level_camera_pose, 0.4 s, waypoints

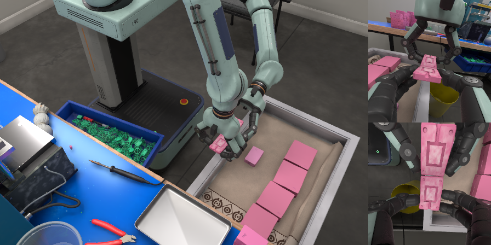R 103 796 557, -1 100 0, 81 0 -59, 38, tips 0 -30 158, 15 31 160, -15 30 159. L 147 790 622, -57 25 -78, -82 -23 52, 42, tips 0 27 177, 15 -34 180, -15 -42 178. Camera 1495, 0 77 64, 100 0 0
R526699389499600500581500441038t500500500i500500500m500500500 L537697406443525422418477552042t500500500i500500500m500500500

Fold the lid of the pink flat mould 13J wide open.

R526699389500600500581500442023t500513495i500489496m500488495 L536700405443525422418477552028t500494498i500504499
